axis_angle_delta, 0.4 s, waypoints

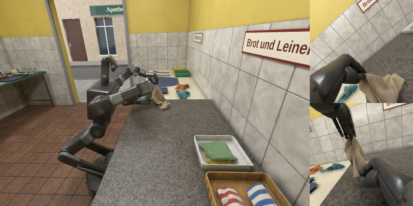R 387 160 54, 53 69 -50, 85 -36 40, 0, tips 15 40 125, 22 49 125, 7 48 126, -13 47 122, -28 49 109. L 461 170 204, 49 -10 -87, -85 18 -50, 0, tips 15 -42 125, 22 -51 126, 6 -47 126, -12 -47 122, -28 -48 109. Base. Camera 421 -1137 604, 1 91 -41, 100 -3 -3

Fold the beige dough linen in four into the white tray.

right position: 0.4 -1.0 0.3; rotation: -0.39 0.55 0.74 0.9; thumb: 0.5 3.6 -1.9; index: -0.3 -2.0 -0.9; middle: -0.2 -1.2 -0.7; ring: 0.0 0.0 0.0; little: 0.0 0.1 0.0
left position: 0.4 -0.2 0.3; rotation: 0.30 0.43 -0.85 0.3; gripper: 0.0; thumb: 0.5 -3.6 -2.0; index: -0.4 2.2 -1.1; middle: 0.0 1.0 -0.6; little: 0.0 -0.1 0.0
base: 0.0 0.0 0.0
